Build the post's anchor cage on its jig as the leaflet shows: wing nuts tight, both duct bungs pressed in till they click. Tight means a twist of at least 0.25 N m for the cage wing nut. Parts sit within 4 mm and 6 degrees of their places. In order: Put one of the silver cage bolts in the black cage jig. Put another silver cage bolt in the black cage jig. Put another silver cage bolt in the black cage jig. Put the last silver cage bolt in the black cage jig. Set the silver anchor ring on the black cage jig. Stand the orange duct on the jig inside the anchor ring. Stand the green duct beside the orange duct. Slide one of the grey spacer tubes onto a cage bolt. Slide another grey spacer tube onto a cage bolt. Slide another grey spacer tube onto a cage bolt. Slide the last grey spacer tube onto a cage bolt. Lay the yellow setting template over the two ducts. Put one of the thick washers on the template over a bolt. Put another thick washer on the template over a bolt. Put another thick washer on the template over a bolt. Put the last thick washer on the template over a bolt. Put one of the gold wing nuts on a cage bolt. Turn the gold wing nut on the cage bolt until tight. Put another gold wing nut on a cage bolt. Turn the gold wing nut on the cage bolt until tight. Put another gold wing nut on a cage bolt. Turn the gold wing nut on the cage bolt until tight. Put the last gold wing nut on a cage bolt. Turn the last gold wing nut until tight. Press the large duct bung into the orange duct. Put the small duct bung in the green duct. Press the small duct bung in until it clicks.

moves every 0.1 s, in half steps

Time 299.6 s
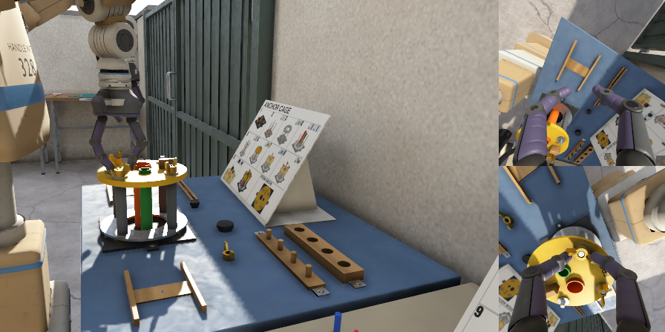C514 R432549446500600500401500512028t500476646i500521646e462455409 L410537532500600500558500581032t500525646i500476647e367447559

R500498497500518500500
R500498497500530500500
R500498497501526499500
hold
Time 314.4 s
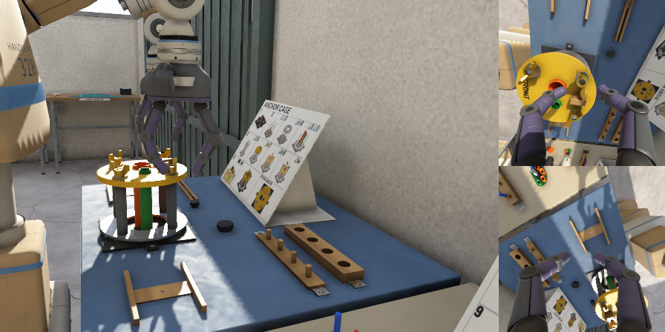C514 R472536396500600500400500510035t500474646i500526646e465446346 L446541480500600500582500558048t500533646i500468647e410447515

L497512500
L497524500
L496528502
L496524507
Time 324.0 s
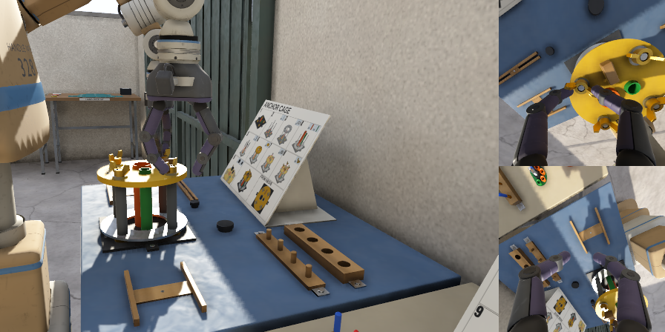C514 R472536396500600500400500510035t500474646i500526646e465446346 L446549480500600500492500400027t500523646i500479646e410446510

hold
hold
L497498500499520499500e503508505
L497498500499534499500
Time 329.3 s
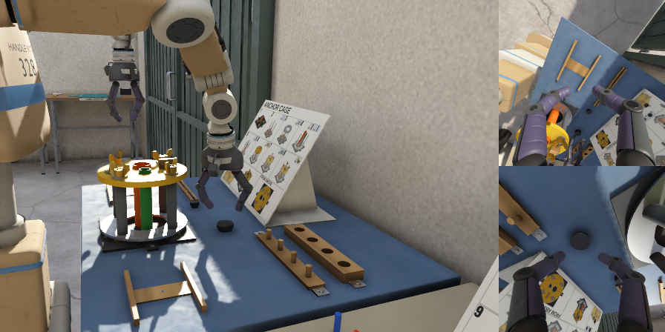C514 R484577467504598521402500519051t500466646i500534646e469479406 L410537532500600500558500582032t500524646i500476646e367448559

hold
hold
R500498494 L500496494
R501498493 L501496493
R501498493
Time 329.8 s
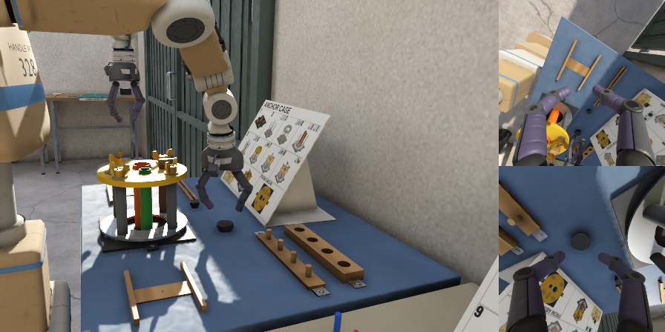C514 R484577467504598520402500519051t500466646i500534646e469479406 L410537531500600500558500581032t500524646i500476646e368447559

L498496496
hold
hold
R500512494
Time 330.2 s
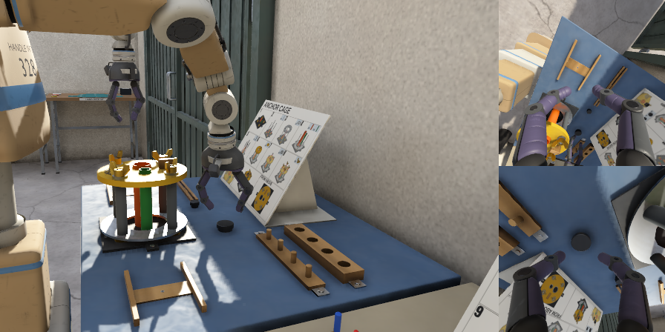C514 R484577467504598521402500519051t500466646i500534646e469479406 L410536531500600500558500581032t500524646i500476646e368447559

R502528491
R501536493
R498534496
R497526497
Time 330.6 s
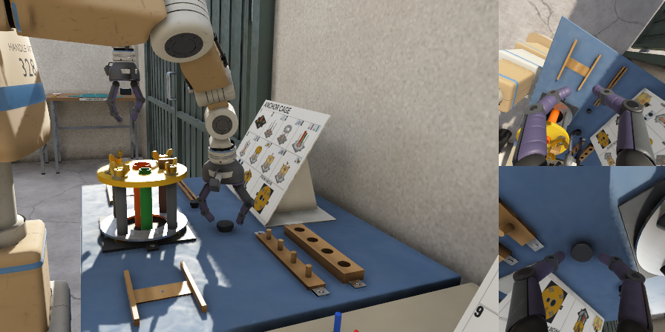C514 R484585466504598520402500519051t500466646i500534646e469484407 L410536531500600500558500581032t500524646i500476646e368447559

R500516497
R500508497
hold
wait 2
Rt500504500i500495500
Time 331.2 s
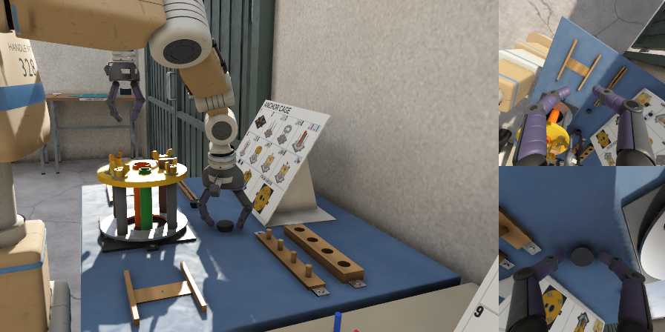C514 R485587466504598521402500519051t500466646i500533646e469487407 L410536531500600500558500581032t500524646i500476646e368447559

hold
Rt500504500
Rt500504500i500495500
Rt500504500i500495500
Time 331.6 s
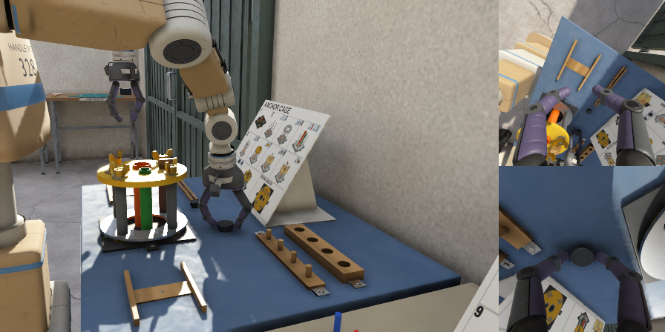C514 R485587466504598521402500519040t500471646i500528646e469487407 L410536531500600500558500581032t500524646i500476646e368447559

Rt500504500i500495500
Rt500504500i500495500
Rt500506498i500489497
Rt500521492i500468486
Rt500534483i500452471
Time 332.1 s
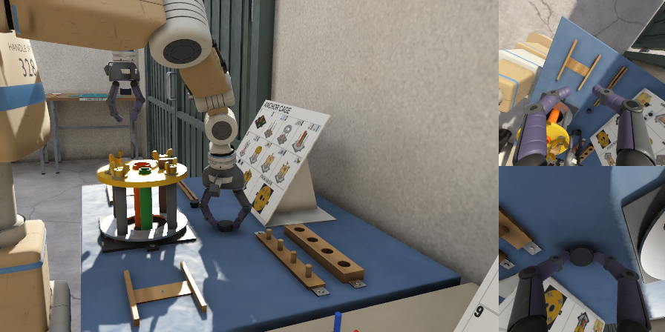C514 R485587466504598520402500519033t500474645i500524646e469487407 L410536531500600500558500581032t500524646i500476646e368447559

R498486496t500537480i500449466
R498464496t500538480
R497436497500494500500t500537481i500449466
R496410499500484500500
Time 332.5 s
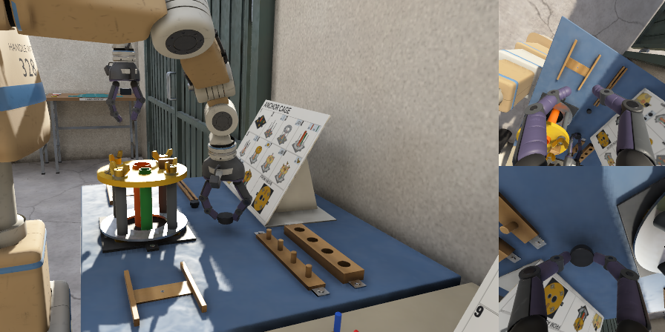C514 R485580466504598521401500517031t500476644i500524646e470482405 L410536531500600500558500581032t500524646i500476646e368447559

R489392498500474500500e501422487
R481380497500466500500e495412485
R467378498499460501500e487412488
R453384499499458501500e481420491
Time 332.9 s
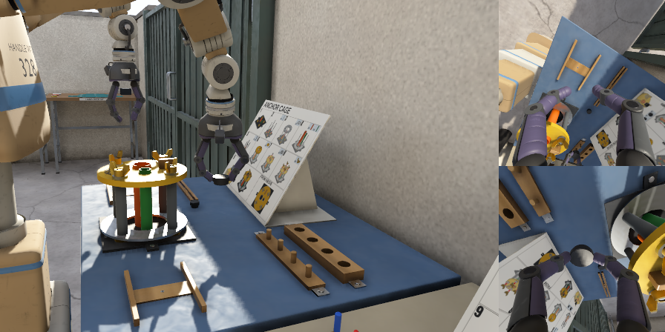C514 R481556466499598521400501494031t500476644i500524646e469463402 L410537531500600500558500581032t500524646i500476646e368447559

R433400500499456501500e477428493
R415422500499456501500
R400450502499458501500
R385474503500460503500
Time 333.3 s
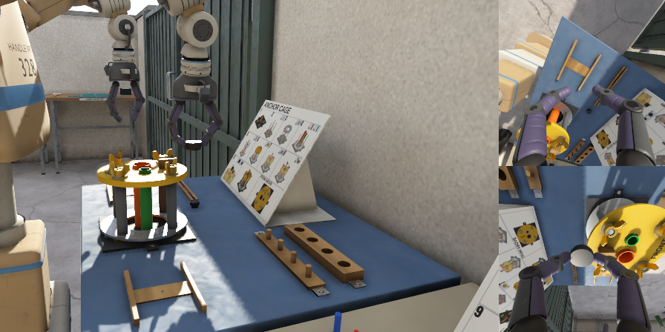C514 R464539466493598519407501463031t500476644i500524646e464450400 L410536531500600500558500581032t500524646i500476646e368447559

R384498501500462503500
R390518501499466501500
R412528500500476500500
R443528498501484501500
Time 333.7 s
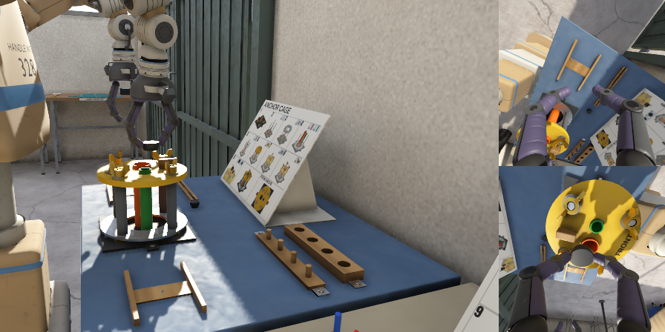C514 R441542467489598517418501442031t500476644i500524646e461450406 L410536531500600500558500581032t500524646i500476646e368447559

R470522498
R489512498501496501500
hold
hold
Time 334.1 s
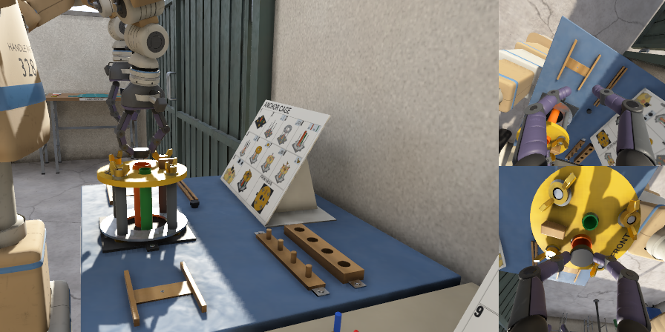C514 R438546467487598517421500439031t500476644i500524646e461452407 L410536531500600500558500581032t500524646i500476646e368447559

hold
R498508496497500500500
R498518496e495506512
R500520497e496506510
R500516497e502512507
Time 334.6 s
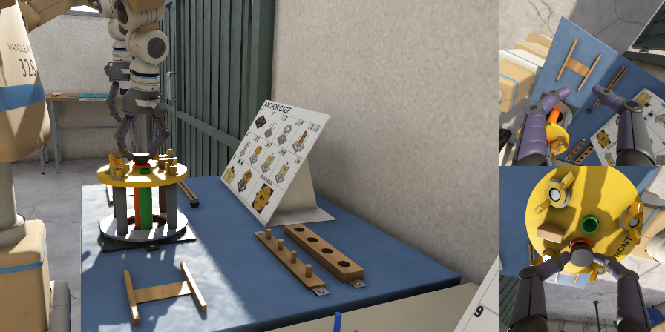C514 R437549467487598516421499439031t500476644i500524646e460453409 L410536531500600500558500581032t500524646i500476646e368447559

R500514497
R500512497
hold
R498500496
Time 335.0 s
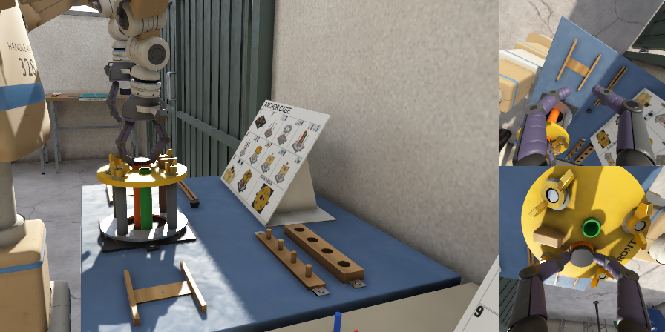C514 R438551467487598516421499439031t500476644i500524646e461455410 L410536531500600500558500581032t500524646i500476646e368447559

hold
hold
R498508496
R498514496
R498520496
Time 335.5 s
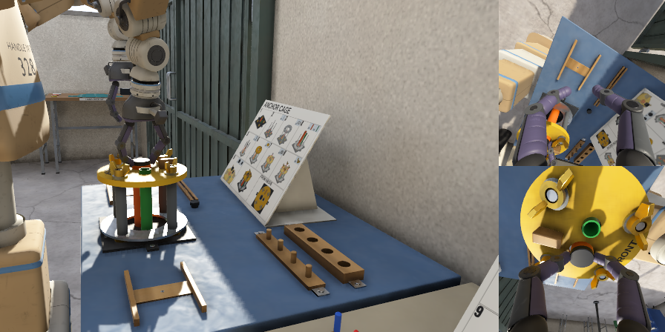C514 R438552467487598516421500439031t500476644i500524645e461456410 L410536531500600500558500581032t500524646i500476646e368447559

R498524496
R498522496499500499500
R498522496
hold
hold
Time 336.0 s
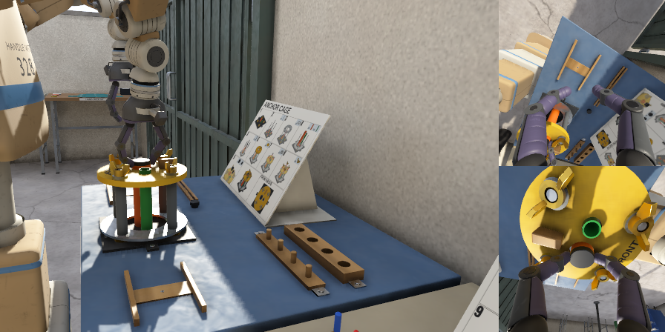C514 R438553467488598516421500439031t500476644i500524644e461456410 L410536531500600500558500581032t500524646i500476646e368447559

R498506496
R498492496
R498484496
R497476495
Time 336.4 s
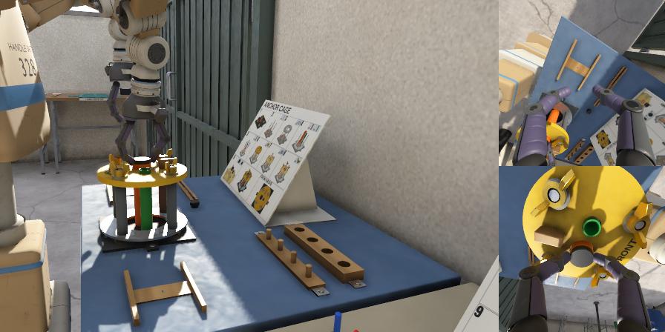C514 R438551467487598516421500439031t500476644i500524645e461455410 L410537531500600500558500581032t500524646i500476646e368447559

R497480495
R497488497
hold
hold
hold
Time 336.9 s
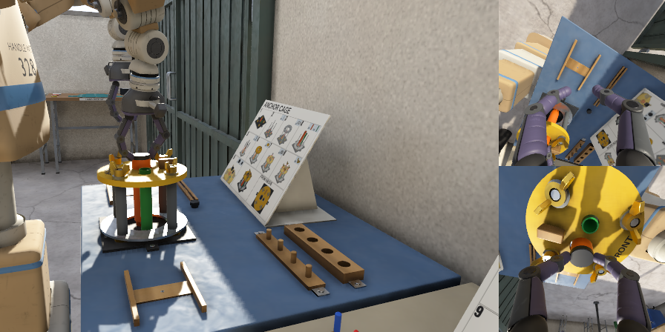C514 R438549467488598516421500439031t500476644i500524645e461453409 L410536531500600500558500581032t500524646i500476646e368447559

hold
R498510496
R500522497
R500518497
